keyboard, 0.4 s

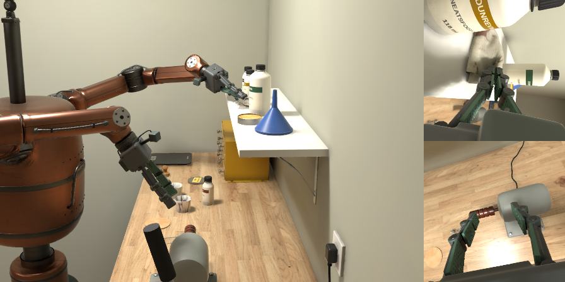R -124 538 1274, 57 82 1, 2 0 -100, 71. L 109 358 1783, 65 34 -67, -6 -86 -50, 3. Camera 811, 0 28 96, 100 1 0

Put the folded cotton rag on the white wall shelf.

L> x3
